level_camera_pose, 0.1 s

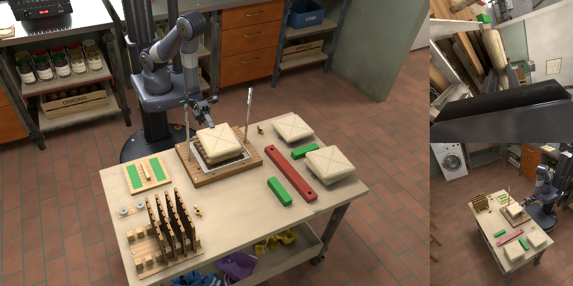R -3 932 1042, 40 16 -90, 7 -99 -14, 24. Base. Camera 1055, 1 70 71, 100 -1 0
R499733510540516410507401486024 B500500500

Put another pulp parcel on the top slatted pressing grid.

R499733510540515410507401486038
